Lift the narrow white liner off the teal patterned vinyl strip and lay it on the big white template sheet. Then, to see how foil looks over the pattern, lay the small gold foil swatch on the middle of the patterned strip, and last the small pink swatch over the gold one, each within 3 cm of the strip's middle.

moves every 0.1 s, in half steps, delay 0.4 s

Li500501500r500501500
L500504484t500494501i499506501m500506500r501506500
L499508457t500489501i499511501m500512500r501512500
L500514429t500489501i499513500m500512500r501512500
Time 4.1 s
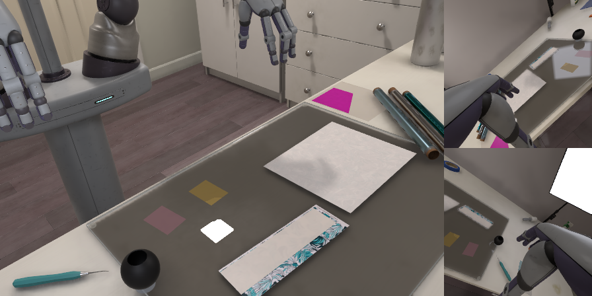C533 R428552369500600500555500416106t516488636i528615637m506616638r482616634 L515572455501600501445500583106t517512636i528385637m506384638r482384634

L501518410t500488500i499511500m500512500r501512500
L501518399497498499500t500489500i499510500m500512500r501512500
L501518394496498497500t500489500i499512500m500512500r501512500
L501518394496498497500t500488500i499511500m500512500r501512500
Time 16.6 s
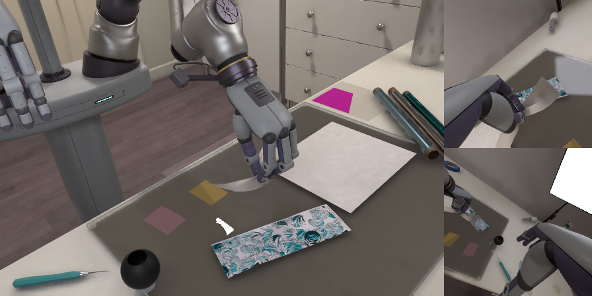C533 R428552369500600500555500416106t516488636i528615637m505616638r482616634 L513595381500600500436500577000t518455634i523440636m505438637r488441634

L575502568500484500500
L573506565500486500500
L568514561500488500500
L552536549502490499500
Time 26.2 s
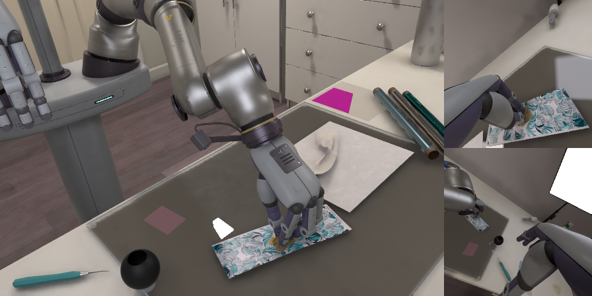C533 R428552369500600500555500416106t516488636i528615637m506616638r482616634 L516611357500600501439499579000t516458638i523445638m505447637r488447634

R467500473500510500500 L491494509t501515500i502483500m500485500r499484500
R490500490 L494474506t500510500i502484498m500485499r499491499
L492450502t500504500i501492499m500490499r500498498
L481438506500498500500i500499500m500497500
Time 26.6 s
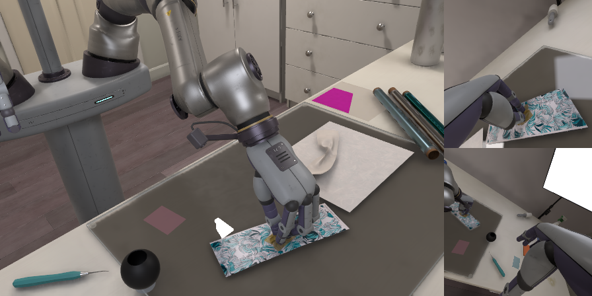C533 R418552361500600500547500412106t516488636i528615637m506616638r482616634 L515611359500600500439500579002t516458637i523440639m505440638r487440634

L453454515501494502500i500503501m500502501r500499500
L423476522501490502500
L407492526500488500500m500502500
L404500528500486500500m500501500
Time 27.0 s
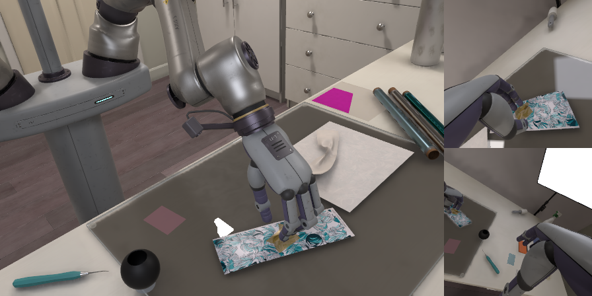C533 R415552358500600500544500410106t516488636i528615637m505616638r482616634 L513606360500600501439499579030t517470637i525424637m505424637r486427634

L404504528500484500500
L405504527500486500500
L410504527501488502500
L418504525501488502500
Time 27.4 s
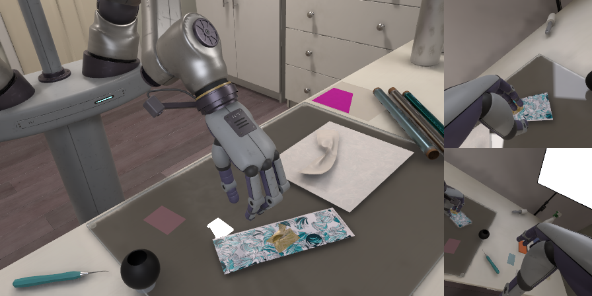C533 R415552358500600500544500410106t516488636i528615637m506616638r482616634 L496599365500600501433499574028t517471637i524427638m505426638r486426634

L431516520501492502500
L447526516501494502500
L471532509
L489530504
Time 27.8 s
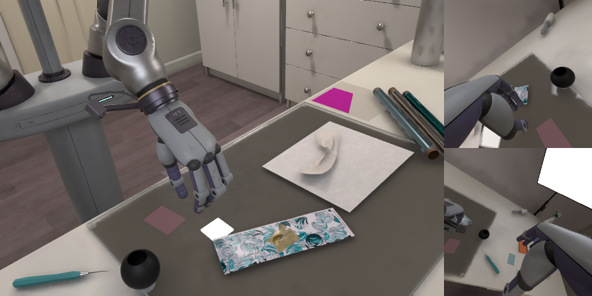C533 R415552358500600500544500410106t516488636i528615637m506616638r482616634 L478599370500600500426500568028t517471637i524427638m505426638r486426634

L498520501
hold
L500500500
hold
